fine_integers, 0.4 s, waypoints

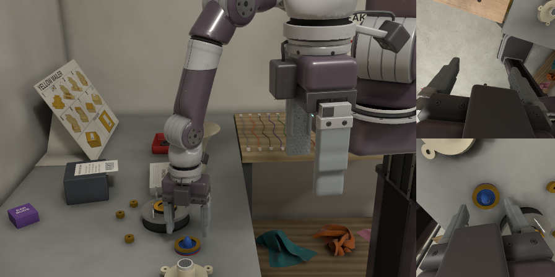R 406 57 870, 1 0 -100, 96 -29 1, 68. L 277 461 1195, -1 0 -100, 0 -100 0, 94. Base. Camera 429 900 1399, -8 -93 -36, -99 10 -3
40552,5730,87005,25214,18663,143,6829,27687,46099,119523,31397,-2,-110,9400,0,0,0

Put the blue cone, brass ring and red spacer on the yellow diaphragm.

40684,5740,83273,25212,18662,159,6829,27664,46105,119526,31409,-2,-91,9400,7,0,1
